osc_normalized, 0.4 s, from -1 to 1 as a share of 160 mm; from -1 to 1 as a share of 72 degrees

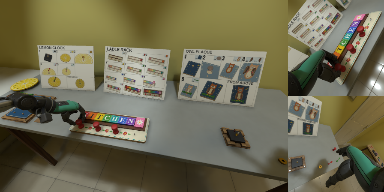R 421 -411 270, -1 0 -100, 69 -72 -1, 96, tips 15 -12 123, 21 106 124, 4 106 125, -13 107 122, -28 104 102. L 436 408 59, 1 5 -100, -89 46 1, 17, tips 15 -32 124, 23 -66 125, 5 -60 123, -10 -42 56, -22 -41 51. Base. Head 11 32. Camera 148 18 496, 76 17 -63, 20 -98 -3

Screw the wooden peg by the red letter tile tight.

[0.000, 0.000, 0.000, 0.000, 0.000, 0.000, -1.00, 0.000, 0.000, 0.000, 0.000, 0.000, 0.000, 0.000, 0.000, 0.000, 0.000, 0.000, 0.000, 0.000, 0.000, 0.000, 0.003, -0.014, -0.003, 0.001, 0.022, -0.538, 0.95, 0.000, 0.000, 0.000, 0.000, 0.000, 0.000, 0.000, 0.000, 0.000, 0.000, 0.000, 0.000, 0.000, 0.000, 0.000, 0.000, 0.000, 0.000, 0.000, 0.000]
